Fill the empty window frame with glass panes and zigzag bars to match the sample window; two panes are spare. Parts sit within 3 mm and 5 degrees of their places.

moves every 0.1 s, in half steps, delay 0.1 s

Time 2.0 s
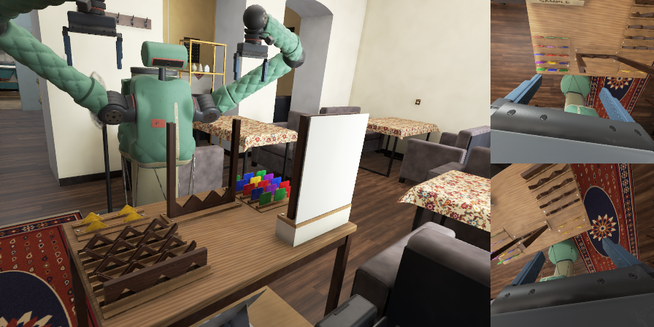C518 R395508464500600500412500452110e283478515 L503512544500600500412500452110e560479655

B445466505
B443464505
B441463504
B442463504
B444465504
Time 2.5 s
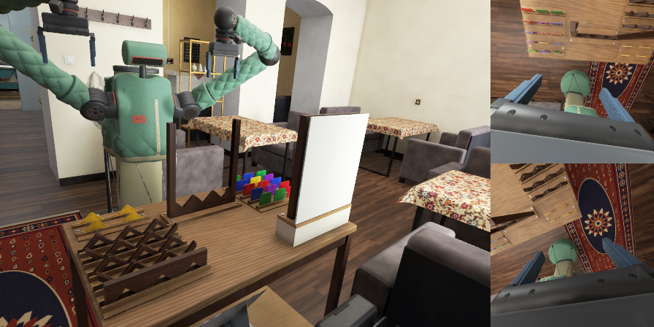C518 R367508481500600500413500451110e257478530 L474512563500600500413500451110e530479674

B447467504
B451469504
B458473504
B465478503
R504498501 B472483502
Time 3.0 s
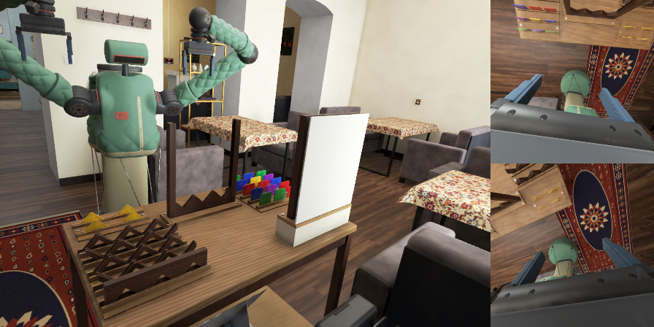C518 R343508496500600500414500449110e231478543 L449512579500600500414500449110e502479691

B482489501
B491494500
hold
hold
hold
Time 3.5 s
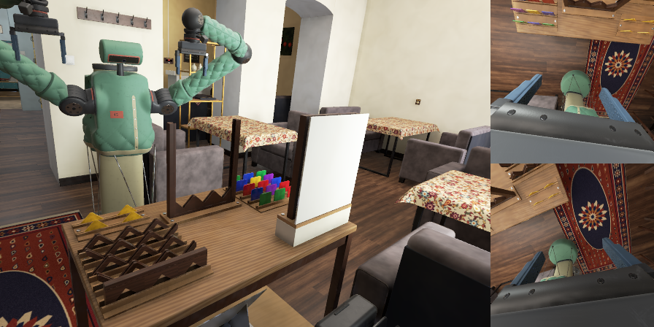C518 R337508499500600500414500449110e223478547 L443512582500600500414500449110e493479696

hold
hold
hold
hold
hold
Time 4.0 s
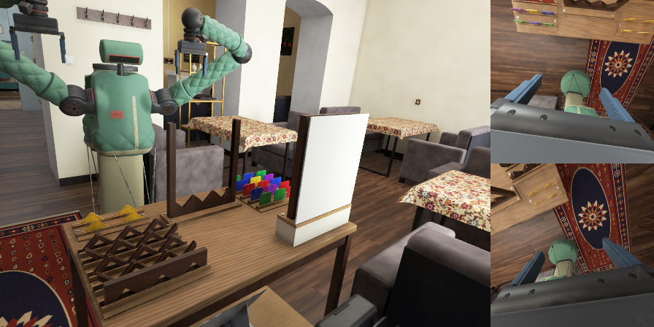C518 R337508499500600500414500449110e222478547 L442511583500600500414500449110e493479697

hold
hold
R504504498493506500460 L505504504497492498460
R513514490486514499460 L513514502495482494460
R524526481477522498460e517512480 L524526501492468491460
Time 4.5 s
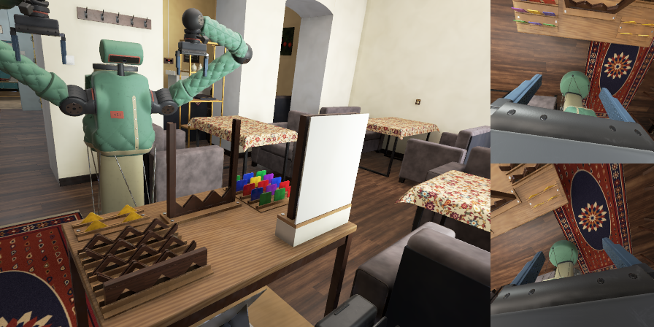C518 R338509498500600497412499452110e223478547 L443513583501600499416501446104e493479697

R533534472469528494460e519518474 L532534497487458488460
R544550461460538490460e523522470 L542546497484446485460
R554558455454546485472e531520468 L550554497479436484460
R560566453455550476500e536512472 L551558498476432485460
R562564454458550469500 L551558498475432486479
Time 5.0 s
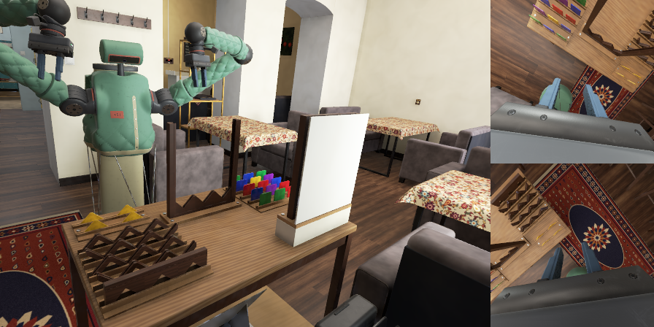C518 R349522488501593464401496485036e226481542 L454525581516598489450499413034e494480703

R563566452465552464500 L551558498474430488500e520530500
R563568455471554458500 L550558500474430491500e525538494
R563566459480552457500e555540449 L548558499475430494500e516524492
R559564464484552455500e556552445 L546556499474430495500e518528489
R552566464489554452500e562542454 L542556501474432495500e525542484
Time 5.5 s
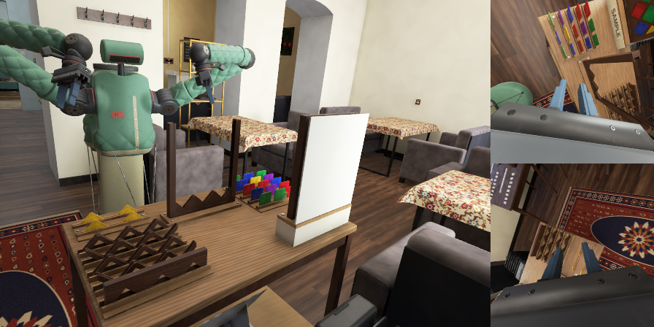C518 R367541476507579439410531531036e237484535 L468542580534593484513478403023e497486706

R551560468493554452500 L542556504474432495500
R550558473495556454500 L541556506472430497500
R549560474496556455500 L542556504471430496500e519534474
R548560473498556456500 L542556504471430496500e524548471
R545558474498556456500 L539556504472430497500
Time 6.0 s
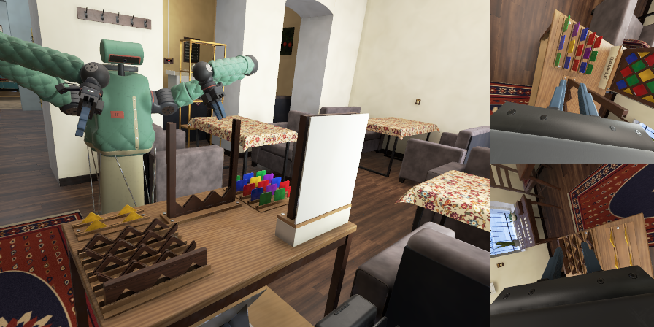C518 R380558467505573432456563564036e253493525 L480557581547587487565456438023e503495704

R542556477498558456500 L538554506471432498500
R538554479501558456500e574542471 L535552506470432497500
R536554482502558457500e575544473 L534554508471430496500
R535552484504558458500e571548475 L532552507471432496500
R536554482504560458500 L531554508471432496500
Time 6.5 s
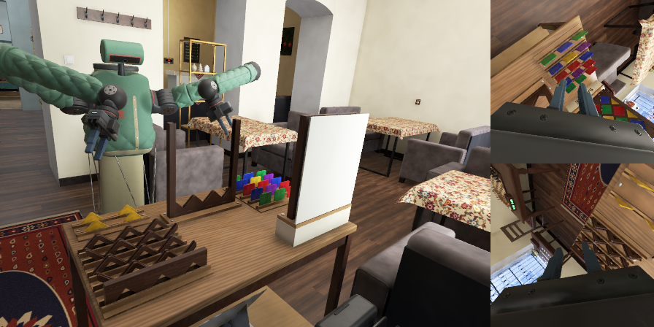C518 R392573461496573432521567571036e270502518 L491573582554584497584446501023e507503700

R535552484506560459500 L531554508469432494500e508524469
R534552485506558462500 L531552508469432494500e507524468
R532550487506560462500 L528552509469432494500e508528466
R532550491508560463500 L527552510470432493500e510530467
R532550491510562463500 L527554510470430493500e510532467
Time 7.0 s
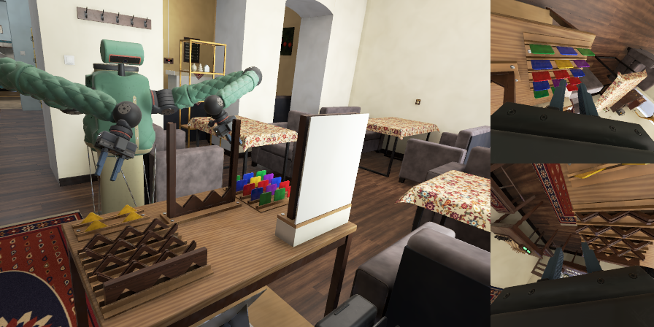C518 R402588457488580441576545546036e285515513 L500589584556582509560452564023e509510695

R529552492512560464500 L527552510472432491500e508534466
R528550493512560467500 L524552511472432491500e508534469
R526550495515562466500 L523554512470430490500e509536472
R527548498517562468500 L522552511471432488500e509538472
R522548497518562469500 L520552513473432490500e507538470
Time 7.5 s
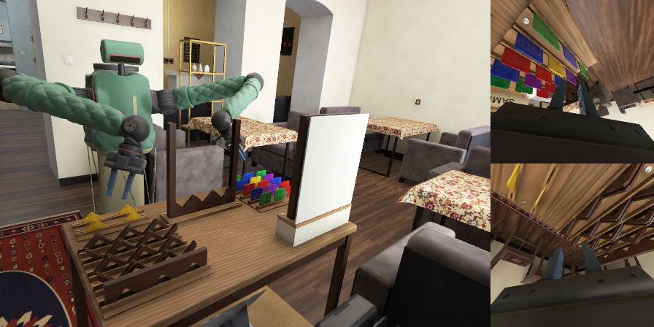C518 R410603454486590460599514497036e296528511 L507604587552582522503472596023e511518691

R524546498520562473500 L519550512473432490500e506536472
R523548500522562474500 L516550512476436489500e506536475
R520546503524562475500 L512544511480444490500e505532474
R513540502524558478500 L509538512484454491500
R510536503522550481500 L507536510488464493500
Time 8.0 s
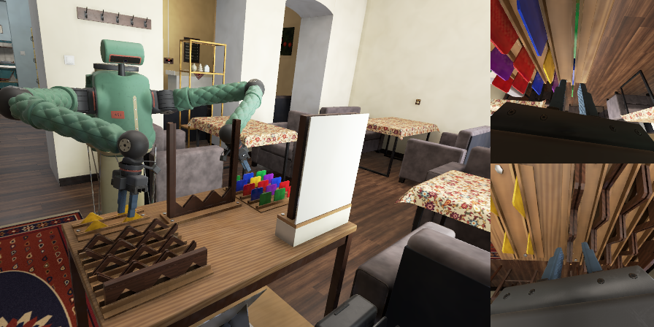C518 R417616454493599486582498443036e303543509 L512618589544584532448495585023e513526688

R506534505518540486500 L506538509494480495500
R504536505514530491500 L506538509
R500536503509516494500 L505530506
R499540502 L505520506e504530488
R497530500 L500508503e503522490
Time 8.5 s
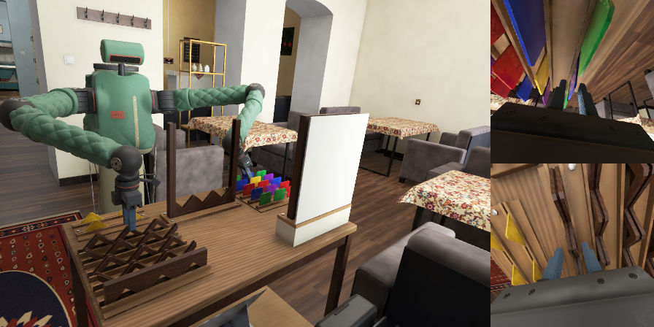C518 R419627455500600500563500422036e304553509 L514628591542584535437500578023e514532688

R499520502 L499500502
R497508500
hold
hold
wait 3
R495494504 L496492502
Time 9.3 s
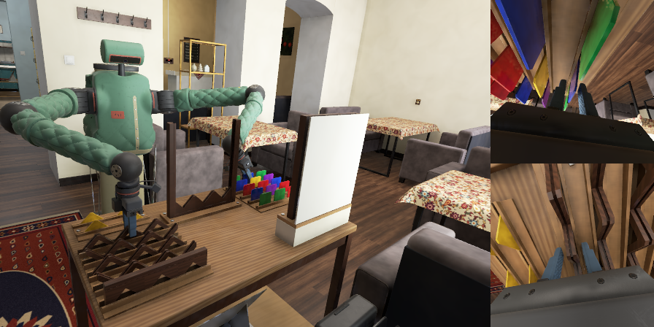C518 R419631455500600500563500422036e305556509 L515629592542584534437500578023e515534688

hold
hold
hold
hold
Re527492508
Re530476507
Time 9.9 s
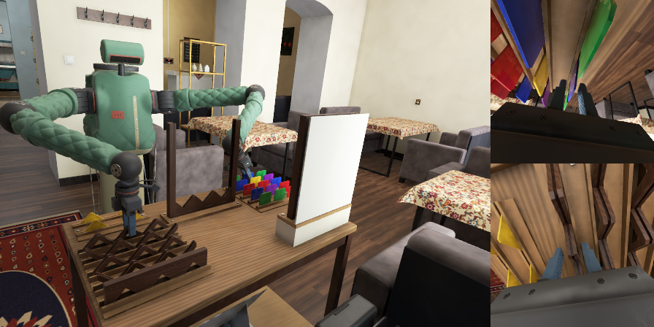C518 R419630455500600500563500422036e304555509 L514628592542584534437500578023e515534688

Re534470508
Re536470509
hold
hold
hold
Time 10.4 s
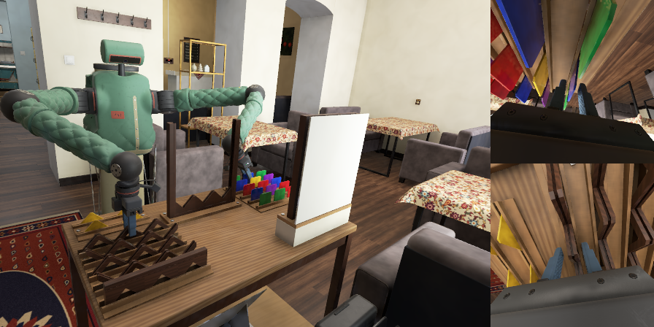C518 R419630455500600500563500422036e307545510 L514628592542584534437500578023e515534688

hold
R497496500
hold
L497496500500500500476
L497496500
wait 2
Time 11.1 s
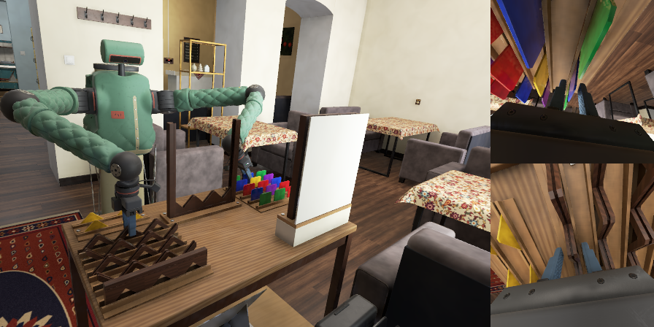C518 R419630455500600500563500422036e307545510 L514628592542584534437500578015e515534688

hold
hold
L499492502
L499482502
L497468500
L497452500499500502500
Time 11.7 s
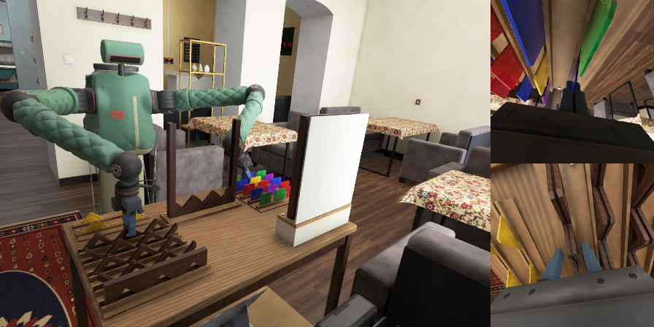C518 R419630455500600500563500422036e307545510 L515627592542584534437500578002e515533689

L496436499498500503500
L491422496495500506500e496480505
L476422482491498508500e495478494
L452432461489498512500e493480472
L430450443488500516500e491484451
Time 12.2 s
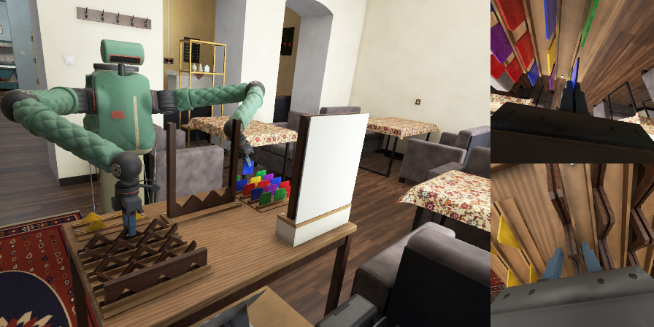C518 R419630455500600500563500422036e307545510 L511609589537588530437500577002e514527692

L417466431487502518500e491492438
L414480431487500518500e491498436
L411484429485500516500e488500429
L414486428485500516500e487500428
L418488426487500518500
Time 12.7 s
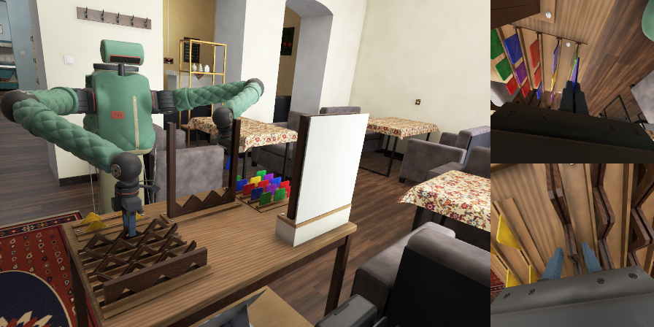C518 R419631455500600500563500422036e307546510 L492603572525595520437500578002e512524681

L420490420487500518500
L428492416485500516500
L434492408484500518500
L445492404483500520500e480520423
L455494399483500520500e477520423
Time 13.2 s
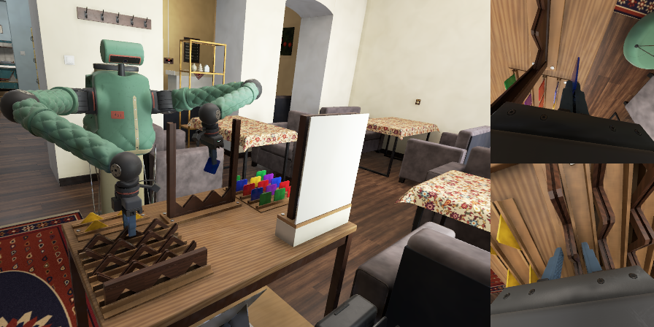C518 R419630455500600500563500422036e307545510 L472601550509599508437499578002e508526664

L462494397483500520500
L465498394483500520500
L468506396484500518500
L469516402484498515500
L471530416486498512500
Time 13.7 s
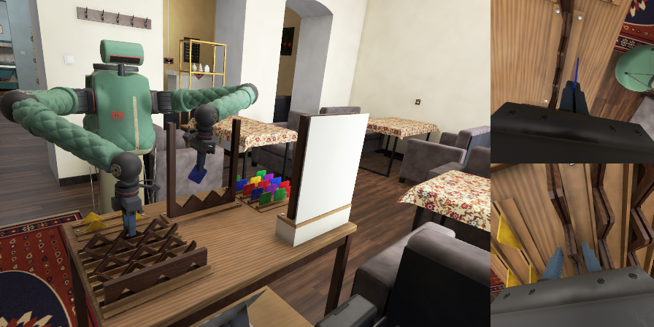C518 R419630455500600500563500422036e307545510 L462601522491599494437499578002e503531647

L473540435490500510500
L478548459
L482544477496500502500
L485536486
L486524492
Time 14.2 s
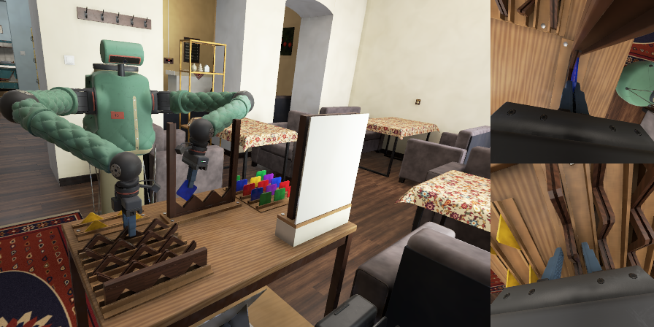C518 R419630455500600500563500422036e307545510 L455612507484598487437499578002e498540636

L491514496
L494506498
hold
hold
hold
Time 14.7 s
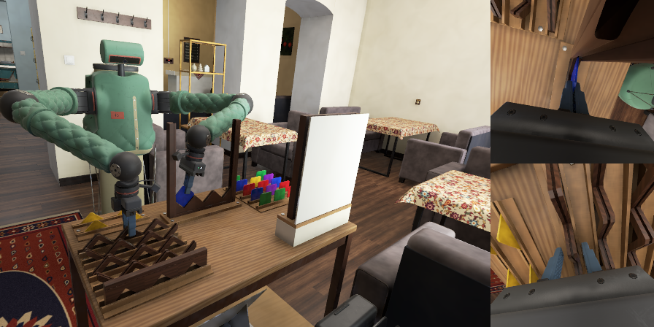C518 R419630455500600500563500422036e307545510 L453616505483598487437500578002e498542634

hold
L499492502
L499488502499500502500
L499492502
L497502500499500502500
L496508499e490512480
L497508500
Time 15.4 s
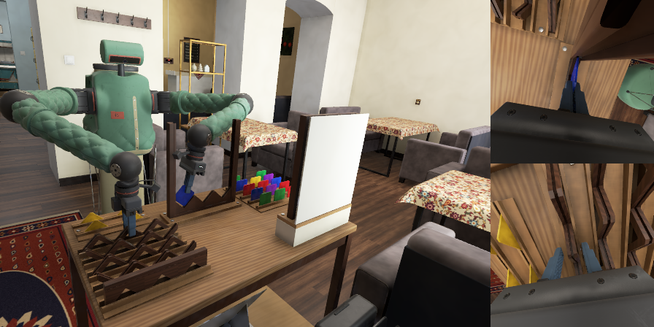C518 R419630455500600500563500422036e307545510 L453616505482597486437500578002e498543634

L497506500
L499506502
hold
L499502502
hold
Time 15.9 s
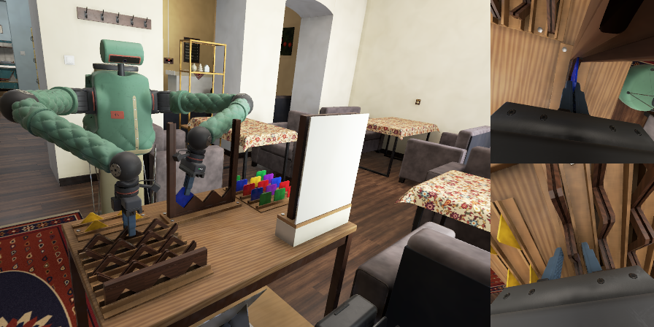C518 R419630455500600500563500422036e307545510 L453618505482597486437500578002e498543634

hold
L500494503
L502484507498500499500
L509466512
L515452516501500498500
L512458514
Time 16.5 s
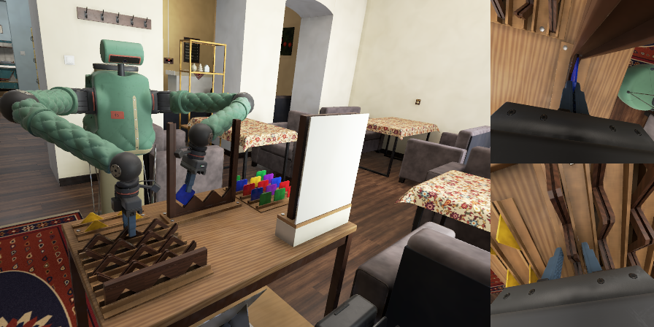C518 R419631455500600500563500422036e307545510 L455614506482597485437500578002e499541636

L507476508
L502492501
hold
L494506498500498500500
L491514496
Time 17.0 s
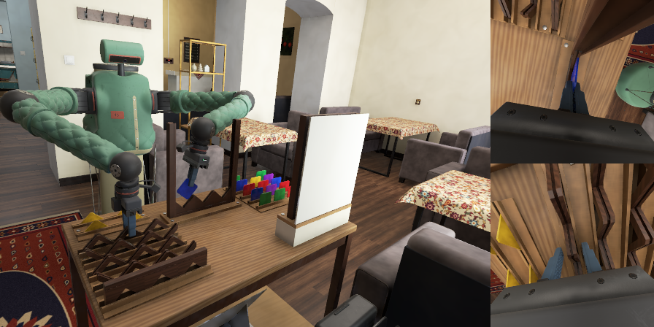C518 R419631455500600500563500422036e307545510 L456610507483597486437500578002e499539637

L488518493
L488518493
L491514496
L494508498
hold
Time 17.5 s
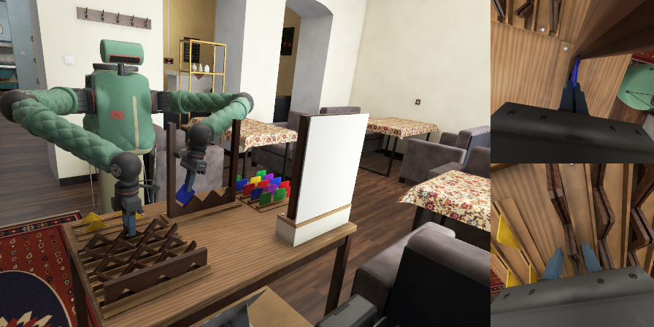C518 R419630455500600500563500422036e307545510 L454615506483597486437500577002e498541635

hold
hold
L494500501497500500500
L493504500496500502500
L494506498498500503500
L497506498
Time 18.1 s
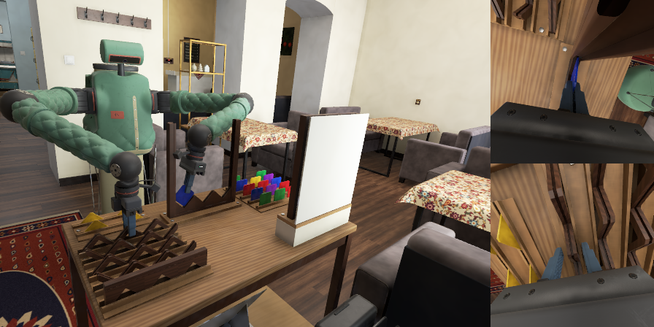C518 R419630455500600500563500422036e307545510 L453616505482597485437500577002e498542635

L497506500
L496506502
hold
hold
hold
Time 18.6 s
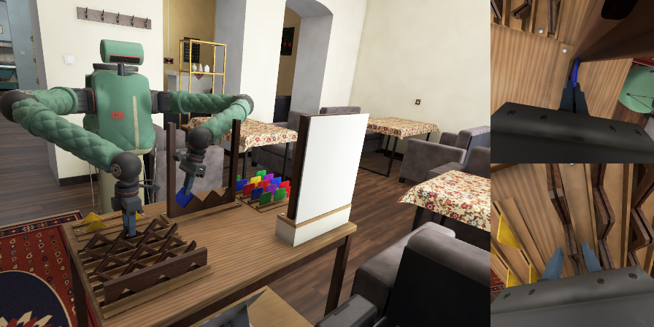C518 R419630455500600500563500422036e307545510 L453618505481597484436500577002e498544635

L499500502500500500522
hold
hold
hold
L499488502
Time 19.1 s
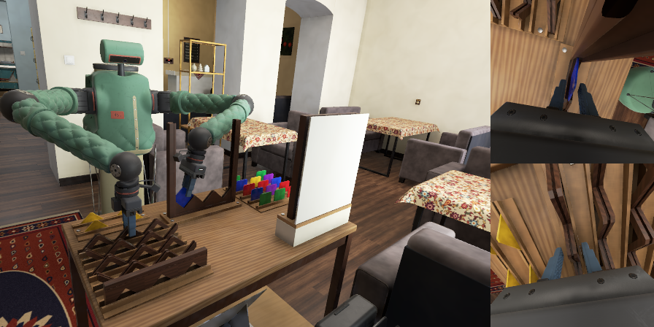C518 R419631455500600500563500422036e307545510 L453618505481597484437500577024e498544635

L499474502
L498456503
L498440509
L503440532499500502500
L512454571498500503500
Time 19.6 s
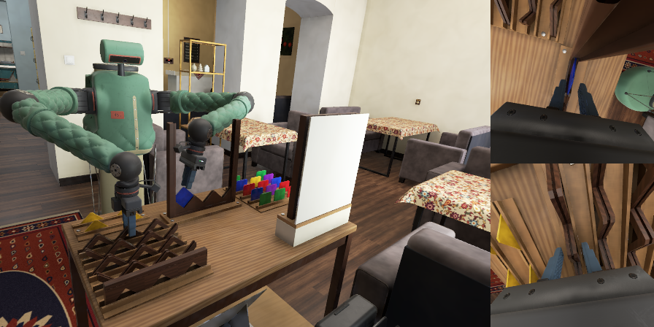C518 R419630455500600500563500422036e307545510 L453608506481597484436500577024e499540636

L517478600496500505500e540500580
L519490609495500506500
L521502608495500506500
L524510608497502508500
L532512604496502509500
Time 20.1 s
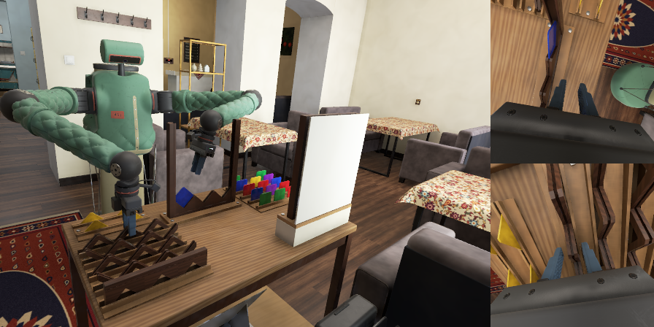C518 R419630455500600500563500422036e307545510 L458605532477595480436501577024e510539661

L546512599494500508500
L558510586493500510500
L573510577493500510500e515530594
L584512558493500510500e509530574
L596512542493500510500e506530559
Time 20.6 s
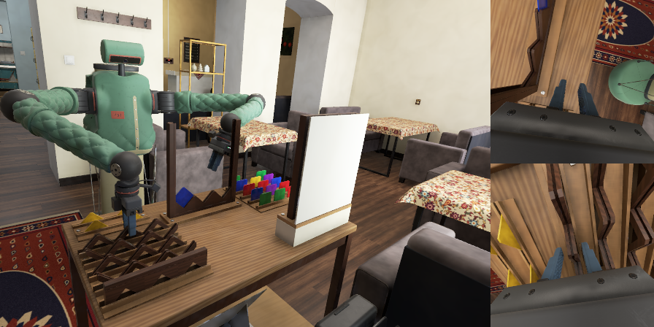C518 R419630455500600500563500422036e307545510 L474609556469591474437501577024e517546691

L601514525493500510500e503528540
L603516512493500510500e501526518
Re525510504 L604516501494500508500
L604518495495500506500
L592526494495500506500
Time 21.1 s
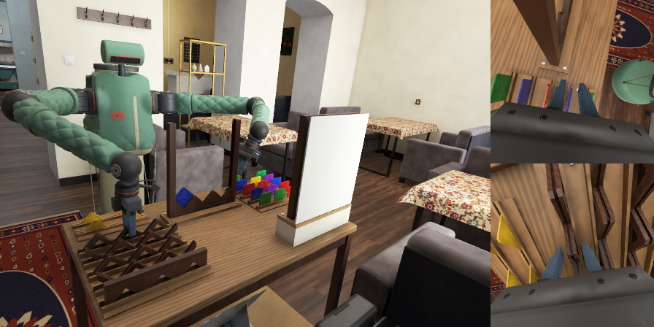C518 R419630455500600500563500422036e307546510 L502614560460586468437500578024e518552704

L572540491495500506500
L546546489
L514550491
L495544494498498499500
L491528496
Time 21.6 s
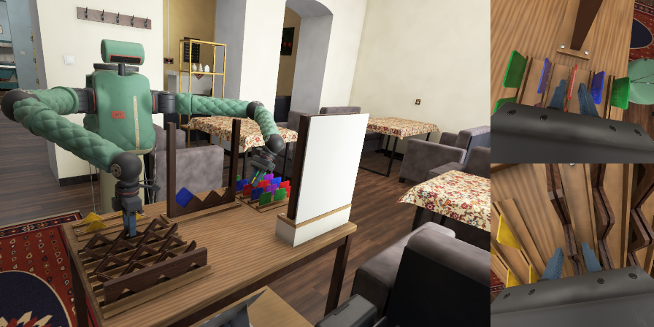C518 R419631455500600500563500422036e307545510 L516626557457584466437499578024e518558701

L492516497
L496504499
hold
hold
L497496500
L497496500500500500476
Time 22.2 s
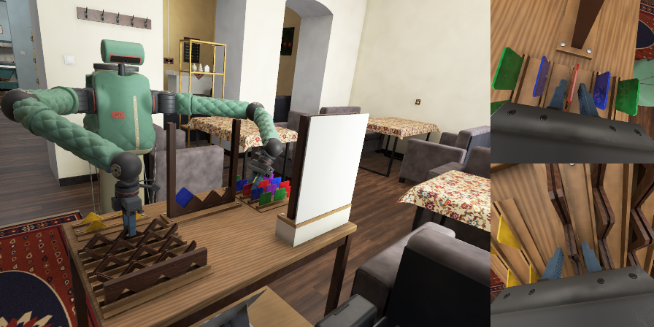C518 R419630455500600500563500422036e307545510 L515629557457584465436500577024e518560700

hold
hold
hold
L497490500
L498480499
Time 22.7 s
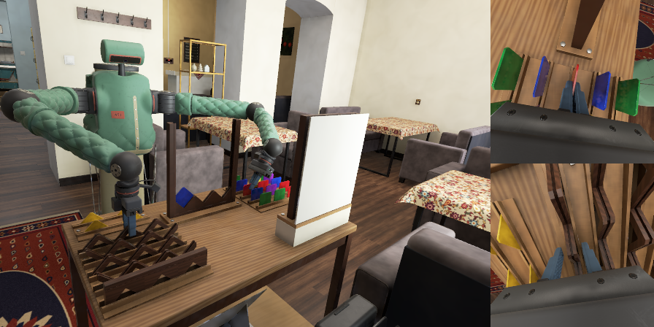C518 R419630455500600500563500422036e307545510 L515629557457583465436500577002e518560700

L497464500
L492450501501500498500
L478438503504500495500
L458434506506502492500
L438432509510502487500
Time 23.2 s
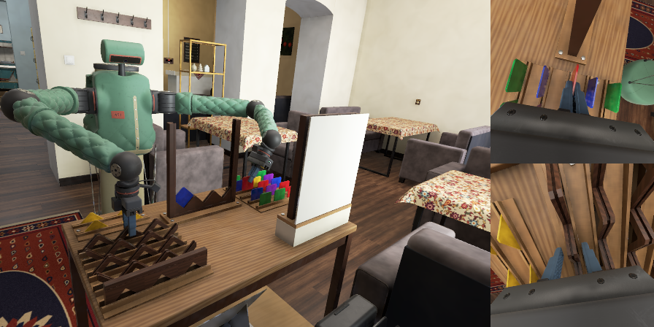C518 R419630455500600500563500422036e307545510 L512618557459585467436500577002e518556701

L422442514512500484500
L408452516516500482500
L403468520516500482500
L400478510517500480500e494464451
L402486494520500477500
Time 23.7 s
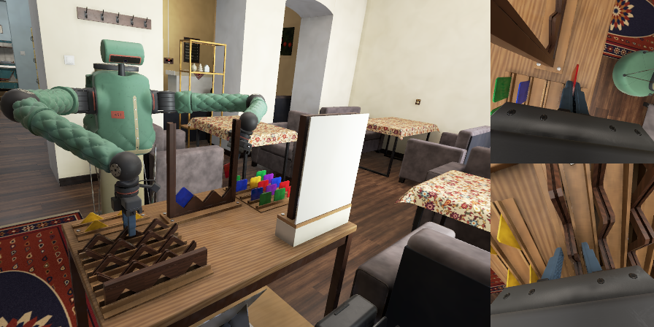C518 R419630455500600500563500422036e307545510 L490607561473594477436500577002e517547700

L407488471521500476500
L417492448522500474500
L435494429521502476500
L458496416520502477500e458466349
L476496405517500478500e449472347
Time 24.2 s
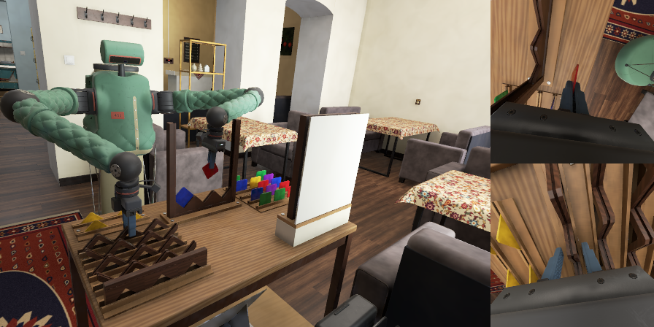C518 R419631455500600500563500422036e307545510 L470605548495600496437500578002e513536674

L489498402514500481500e443482355
L493502405513500482500
L497506413510500483500
L500516430508500486500
L501526446506500489500
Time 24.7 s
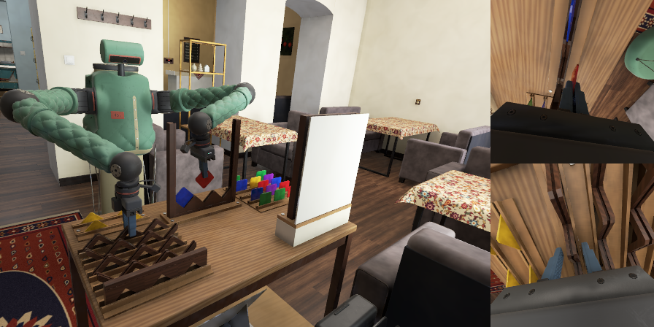C518 R419630455500600500563500422036e307545510 L468607523511599510437500577002e499530641

L502532467502500494500
L501530486
L501524498501500498500
L499514502
L497508500500500500500
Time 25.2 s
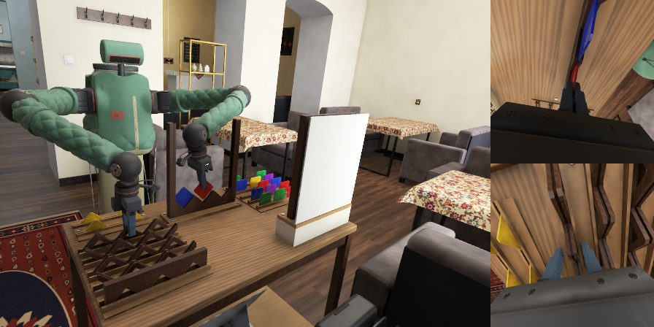C518 R419630455500600500563500422036e307545510 L468615517516598513437500577002e494533630

hold
hold
hold
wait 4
L502502504
L504508505
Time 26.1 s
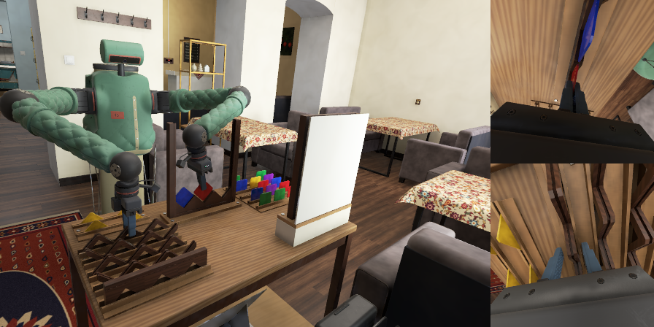C518 R419630455500600500563500422036e307545510 L468616517515598512437500577002e494534630

R500496503 L501510506
L498508503
L499506502
L499504502
hold
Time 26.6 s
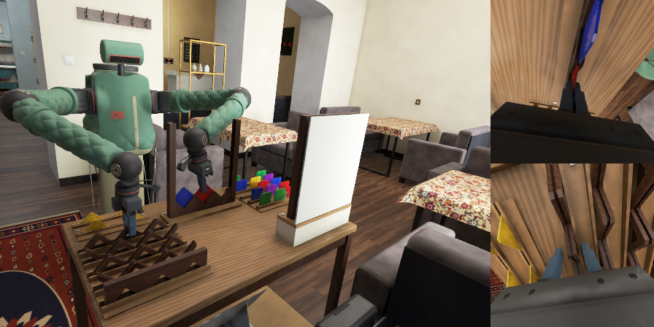C518 R419630455500600500563500422036e307545510 L468619517515598513437500577002e494535630

L499500502
hold
hold
L499500502500500500522
hold
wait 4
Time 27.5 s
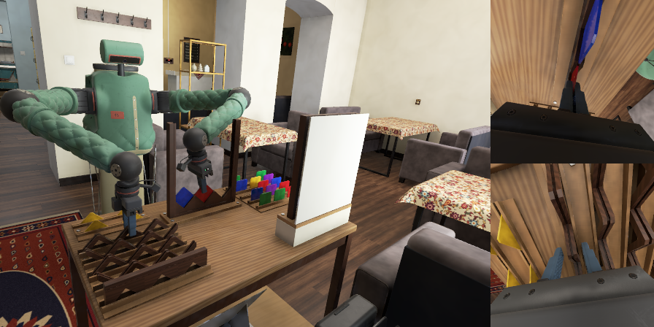C518 R419630455500600500563500422036e307545510 L468619517516598513437500577006e494535630

hold
hold
L499488502
L499474502
L498456503
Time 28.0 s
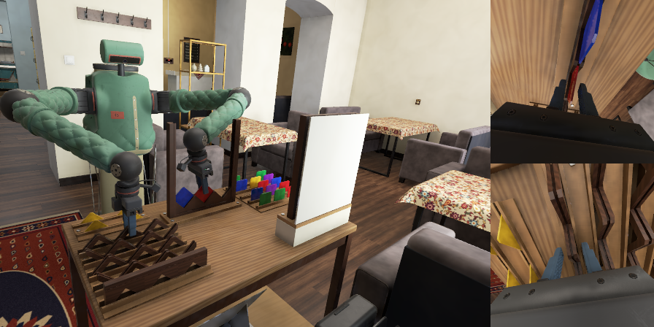C518 R419630455500600500563500422036e307545510 L468618517515598513437500577024e494535630

L497438508
L497436530498500503500
L500446567494500508500e531486556
L503464597490500510500e547492588
L505486606492500511500
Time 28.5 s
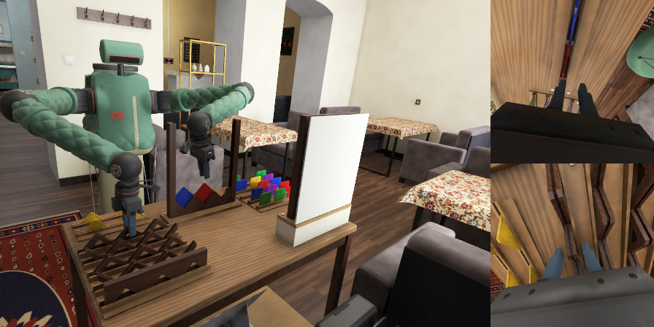C518 R419630455500600500563500422036e307545510 L468605527512599510437500577024e498529639

L512500611492500511500
L518510606490500513500
R497500500 L533514602489500514500
L550516590490500517500
L568518576490500517500e528542603
